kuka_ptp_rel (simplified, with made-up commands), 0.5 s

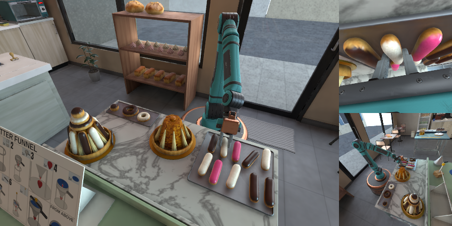R joints -20 -18 139 -24 18 31, 542 147 805, 66 11 -74, -16 99 0, 30. Camera 1161 155 1444, -70 -35 -62, -44 90 0

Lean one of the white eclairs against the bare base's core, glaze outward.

PTP_REL {A1 4.27, A2 1.01, A3 -8.44, A4 16.60, A5 9.14, A6 -16.44}
GRIP(27.8)
